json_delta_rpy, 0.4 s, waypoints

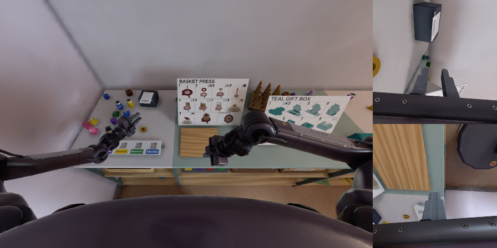R 340 -89 156, 16 34 -93, -98 -1 -18, 0. L 594 286 123, 90 -40 -18, 20 -1 98, 24. Base. Head 0 54. Camera 127 1 699, 58 0 -81, 0 -100 0

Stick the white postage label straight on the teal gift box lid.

{"right": {"position": {"x": 0.0, "y": -0.3, "z": 0.3}, "rotation": {"roll": 0.1, "pitch": 0.0, "yaw": 0.0}}, "left": {"position": {"x": 130.2, "y": 13.7, "z": -43.4}, "rotation": {"roll": 0.4, "pitch": 1.0, "yaw": -1.1}}, "base": {"forward": 0.1, "left": 0.0, "turn_left": 0.0}, "head": {"pan": -0.1, "tilt": -0.1}}
